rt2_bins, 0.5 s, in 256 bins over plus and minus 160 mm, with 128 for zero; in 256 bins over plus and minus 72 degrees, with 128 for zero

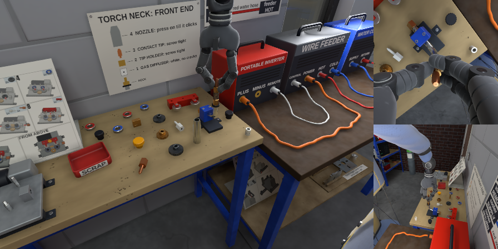R 648 -111 1000, 0 0 -100, -81 -58 0, 0, tips 0 -15 176, 15 -1 173, -15 15 178. Base. Camera 183 326 1320, 66 -45 -60, -58 -81 -3

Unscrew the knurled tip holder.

0 130 133 128 128 128 222 255 128 128 128 128 128 128 128 128 128 128 128 128
